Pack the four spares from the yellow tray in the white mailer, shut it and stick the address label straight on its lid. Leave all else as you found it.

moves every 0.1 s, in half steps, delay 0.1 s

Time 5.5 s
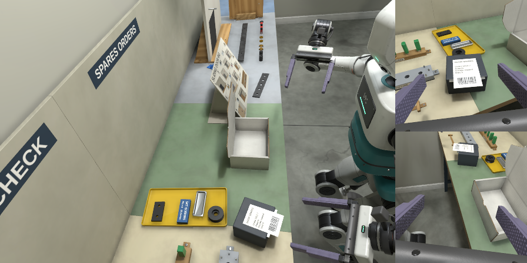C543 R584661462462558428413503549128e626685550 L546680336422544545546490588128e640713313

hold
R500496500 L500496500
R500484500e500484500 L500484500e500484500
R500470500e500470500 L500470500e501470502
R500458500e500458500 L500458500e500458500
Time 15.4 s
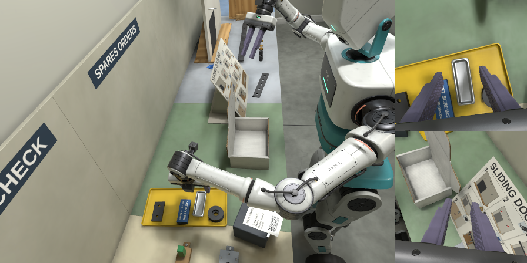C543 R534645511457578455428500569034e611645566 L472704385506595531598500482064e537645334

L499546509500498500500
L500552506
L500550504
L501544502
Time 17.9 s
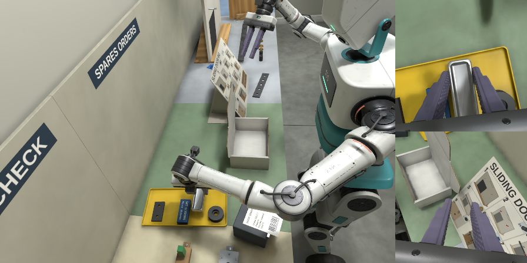C543 R534645511457578455428500569034e611645566 L473706389504595531599500488041e538646334

L514396531500474500500
L519396533499470498500
L522396535499468498500
L524398536502468499500
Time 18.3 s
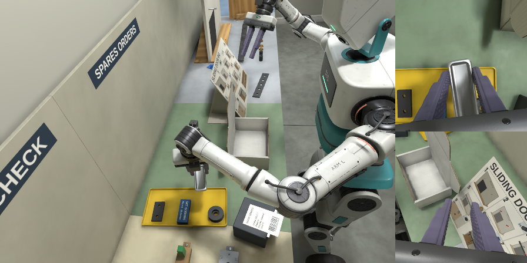C543 R534645511457578455428500569034e611645566 L477683396497595530599500510041e537638332

L529400538502468499500
L533402537500468500500
L538406539500468500500
L543408541502468499500e496450512
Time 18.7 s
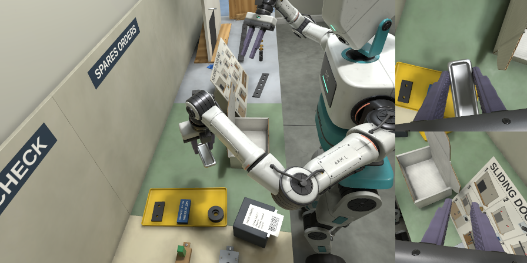C543 R534645511457578455428500569034e611645566 L482664403490595529595501531041e537632333

L549412546501468497500
L554416546499468498500
L561424548500468500500e497444527
L566432550500468500500e505432524
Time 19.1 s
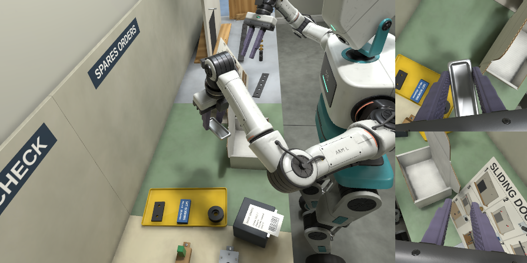C543 R534645511457578455428500569034e611645566 L494646413484595526585500553041e535621337

L576446555502468499500e503438531
L580462560502468499500e506438534
L583488563499468498500e506444538
L582512563499466498500
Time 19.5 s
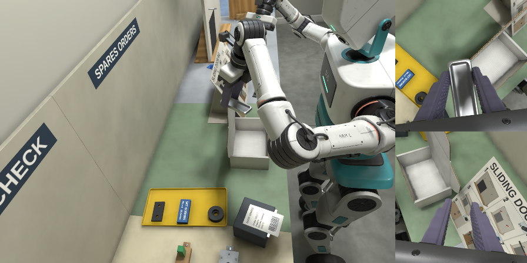C543 R534645511457578455428500569034e611645566 L510635425477595521569501572041e536607343

L573536564502466499500
L565556563502468499500
L554570559501468497500
L545580556501468497500
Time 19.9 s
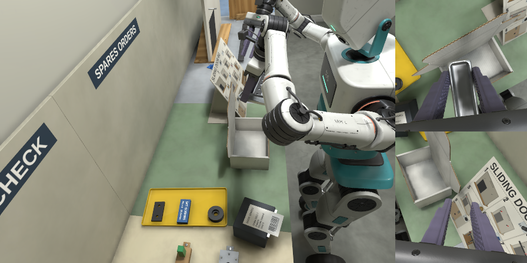C543 R534645511457578455428500569034e611645566 L526645439473595515550501587041e535601355

L535588553502468499500
L528592551502468499500
L521596550500472500500
L511598547500478500500
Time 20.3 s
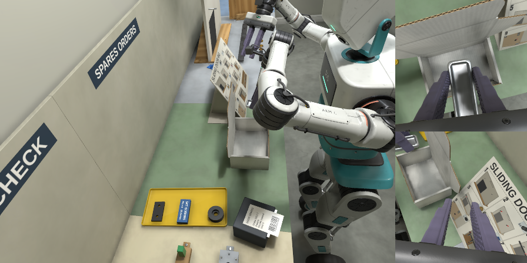C543 R534645511457578455428500569034e611645566 L533664451470595508527500596041e532603371

L505598543502486499500
L502594540502492499500
L497582531
L496566523
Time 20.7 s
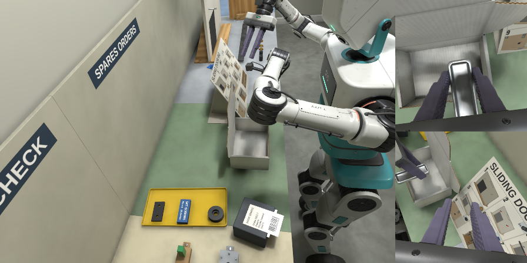C543 R534645511457578455428500569034e611645566 L534685460470595505518500598041e530611384

L494544513
L496526506
hold
L500502500
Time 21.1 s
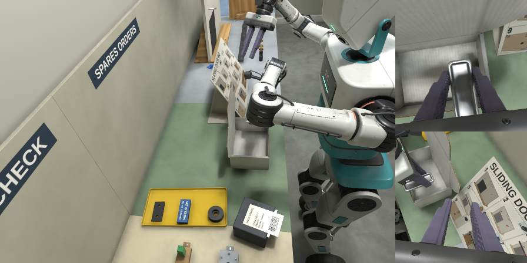C543 R534645511457578455428500569034e611645566 L533694462470595505518500598041e530617388

hold
hold
L494506500
L486516503
L480532503
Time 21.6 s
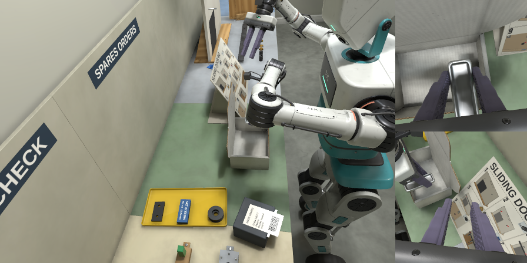C543 R534645511457578455428500569034e611645566 L532695462470595506518500598041e529618388

L478550504
L480562503e497526503
L488568502
L494562502
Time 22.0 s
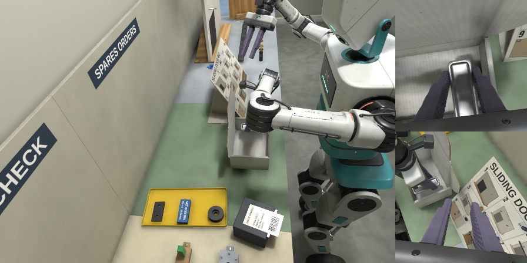C543 R534645511457578455428500569034e611645566 L527707463470595505518500598041e529623389

L501556502
L500544500
L500534500
L500522500
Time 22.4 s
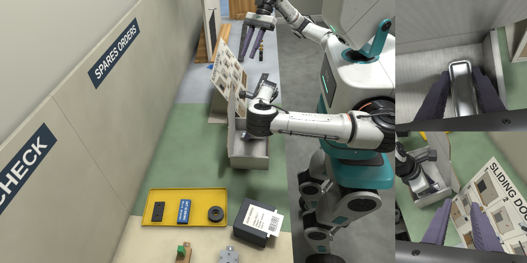C543 R534645511457578455428500569034e610645566 L527718463470595506518500598041e529630391

L500514500500500500510
L500506500500500500508
hold
hold
